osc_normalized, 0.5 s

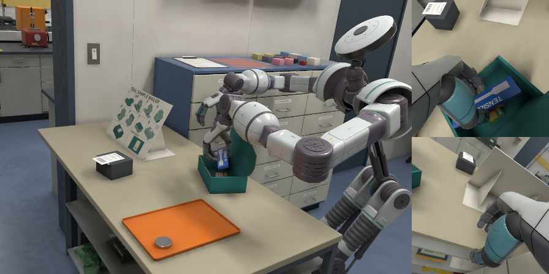R 646 -409 140, 6 2 -100, 96 26 6, 50, tips 21 23 153, 30 93 155, 6 94 154. L 653 1 124, -43 -7 -90, -89 18 41, 38, tips 21 -28 153, 33 -87 154, 9 -87 154. Base. Camera 1008 1533 759, -17 -93 -33, -98 15 9

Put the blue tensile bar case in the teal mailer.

[0.000, 0.000, 0.000, 0.000, 0.000, 0.000, 0.16, 0.000, 0.000, 0.000, 0.000, 0.000, 0.000, 0.000, 0.000, 0.000, -0.034, 0.003, -0.014, -0.001, 0.008, 0.001, 0.60, -0.006, 0.002, -0.002, 0.000, 0.000, 0.000, 0.000, 0.000, 0.000, 0.000, 0.000, 0.000]
